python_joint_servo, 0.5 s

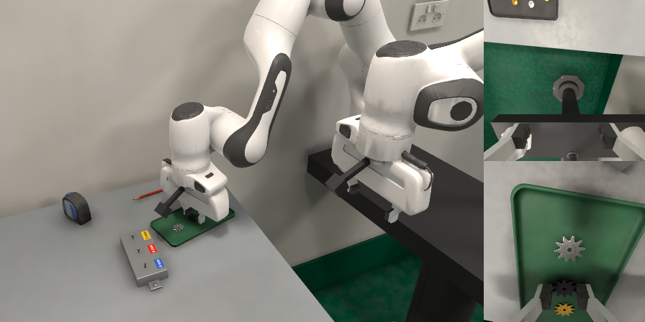R joints 2 32 3 114 -2 34 -12, 665 -312 21, 0 0 -100, 31 -95 0, 28. L joints 30 -3 6 128 0 55 35, 481 61 234, 0 0 -100, 0 -100 0, 80. Camera 1034 515 734, -44 -73 -53, -86 52 1
right.servo_j([0.027, 0.550, 0.052, 1.995, -0.043, 0.599, -0.210])
right.gripper.move(0.028)
left.servo_j([0.519, -0.050, 0.098, 2.230, 0.006, 0.961, 0.613])
left.gripper.move(0.080)

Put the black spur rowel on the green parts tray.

right.servo_j([0.027, 0.560, 0.051, 1.992, -0.043, 0.591, -0.210])
right.gripper.move(0.000)
